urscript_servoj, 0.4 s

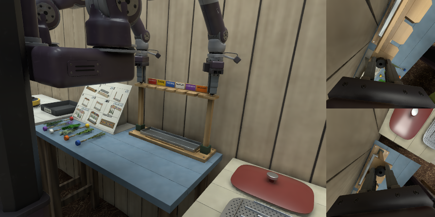R joints 9 57 -7 90 0 39 -137, 533 -267 1134, 0 -1 -100, -78 -62 0, 28. L joints -5 55 -3 87 0 40 113, 537 144 1133, -1 0 -100, -95 -31 1, 28. Torso joints 962. Base. Camera -296 -601 1277, 79 56 -26, 59 -81 5
servoj([0.1614, 0.9993, -0.1232, 1.5774, -0.0070, 0.6817, -2.3949]) # right
rq_move(180) # right
servoj([-0.0922, 0.9663, -0.0443, 1.5247, 0.0021, 0.6984, 1.9799]) # left
rq_move(180) # left
set_torso([0.962])
set_base([0.000, 0.000, 0.0000])

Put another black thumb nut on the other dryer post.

servoj([0.1615, 1.0052, -0.1207, 1.5671, -0.0077, 0.6873, -2.2636]) # right
rq_move(207) # right
servoj([-0.0920, 0.9713, -0.0421, 1.5163, 0.0002, 0.7015, 1.8503]) # left
rq_move(206) # left
set_base([0.000, 0.000, 0.0001])
